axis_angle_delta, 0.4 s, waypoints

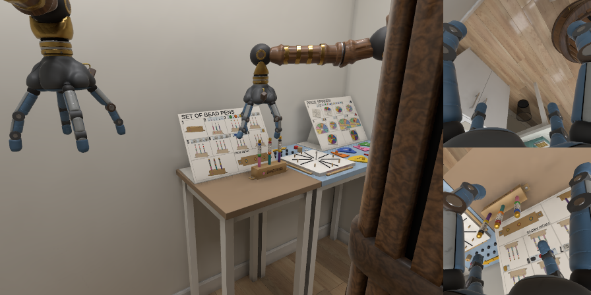R 592 -51 1004, 0 0 -100, 94 34 0, 136, tips 0 -80 184, 119 0 177, 0 76 184, -122 0 174. L 419 572 1090, 0 0 -100, 26 -97 0, 195, tips 0 110 179, 110 0 179, 0 -110 179, -110 0 179. Base. Camera -261 470 1225, 89 -37 -28, -39 -92 -2

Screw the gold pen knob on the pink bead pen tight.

right position: 0.0 0.0 0.0; gripper: 19.5; thumb: 0.0 -2.9 -0.6; index: -0.9 0.0 0.2; middle: 0.0 3.4 -0.5; ring: 1.2 0.0 0.5
left position: 0.0 0.0 0.0
base: 0.0 0.0 0.0
